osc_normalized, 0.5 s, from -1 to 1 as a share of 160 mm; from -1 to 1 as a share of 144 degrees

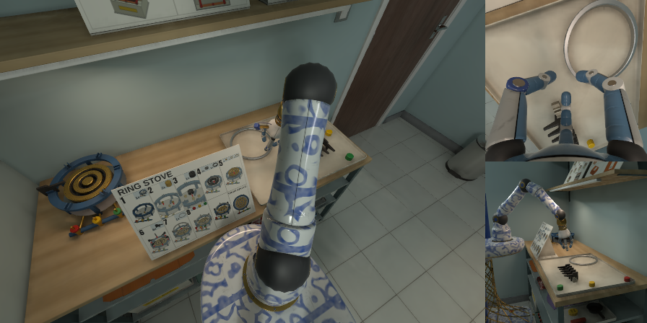R 507 -269 929, 22 14 -97, 66 -75 4, 37, tips 0 -26 147, 23 13 146, -23 14 147. Base. Camera 7 117 1600, 55 -28 -79, -46 -89 0

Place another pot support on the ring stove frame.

[-0.249, -0.673, -0.045, 0.026, -0.045, -0.197, 0.47, 0.000, 0.000, 0.000, 0.000, 0.000, 0.000, 0.000, 0.000, 0.000, 0.000, 0.000, 0.000]
